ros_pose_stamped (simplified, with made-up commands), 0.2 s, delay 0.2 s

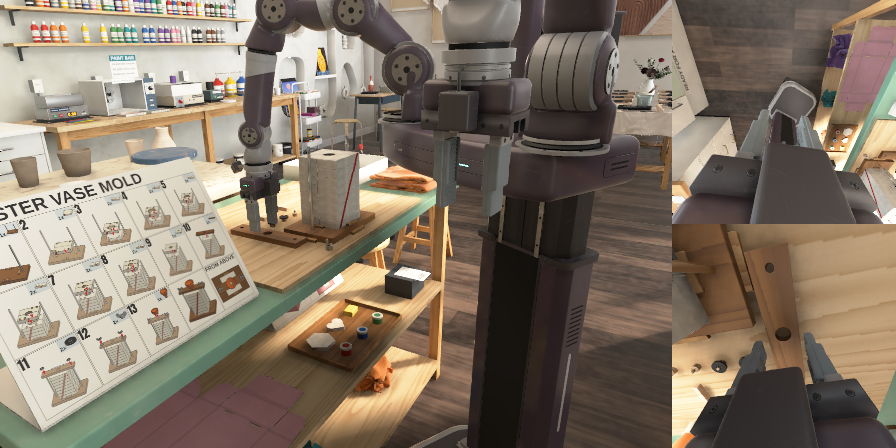R 324 -426 912, -1 1 -100, 87 49 -1, 56. L 341 289 1156, -1 -1 -100, 35 -94 0, 42. Base. Camera 700 655 1307, -45 -83 -34, -88 48 -3
right_pose: {position: {x: 0.3240, y: -0.4265, z: 0.9124}, orientation: {x: -0.505, y: -0.863, z: 0.000, w: 0.006}}
right_gripper: {position: 0.0559}
left_pose: {position: {x: 0.3405, y: 0.2889, z: 1.1555}, orientation: {x: 0.984, y: 0.178, z: -0.005, w: 0.002}}
left_gripper: {position: 0.0421}
base: {forward: 0.0000, left: 0.0000, turn_left: 0.000}

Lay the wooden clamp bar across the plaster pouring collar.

right_pose: {position: {x: 0.3247, y: -0.4282, z: 0.8887}, orientation: {x: -0.508, y: -0.861, z: 0.000, w: -0.002}}
left_pose: {position: {x: 0.3404, y: 0.2890, z: 1.1555}, orientation: {x: 0.984, y: 0.178, z: -0.005, w: 0.002}}
base: {forward: 0.0001, left: 0.0000, turn_left: 0.000}
